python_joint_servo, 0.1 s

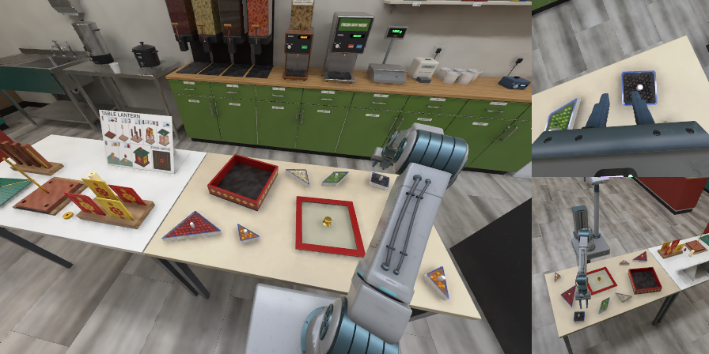R joints 21 49 -1 73 6 31 -9, 746 -258 978, 45 -13 -88, -29 -96 -1, 34. Torso joints 552. Base. Camera 3 164 1566, 70 12 -71, 17 -99 0
arm.servo_j([0.363, 0.850, -0.017, 1.267, 0.109, 0.541, -0.149])
arm.gripper.move(0.034)
torso.move(0.552)
base.move(0.000, 0.000, 0.000)

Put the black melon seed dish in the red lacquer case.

arm.servo_j([0.383, 0.905, -0.027, 1.211, 0.114, 0.541, -0.141])
